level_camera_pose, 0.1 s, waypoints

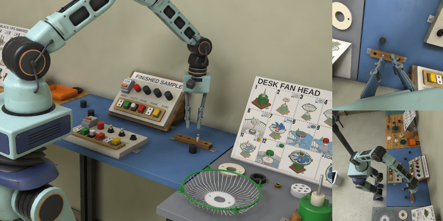R 129 613 1527, 0 100 0, -100 0 6, 24. Base. Camera 704, 2 35 94, 100 -5 0
R532653632500600500400500506024 B500500500

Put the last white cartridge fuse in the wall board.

R537655632501600500400501505024
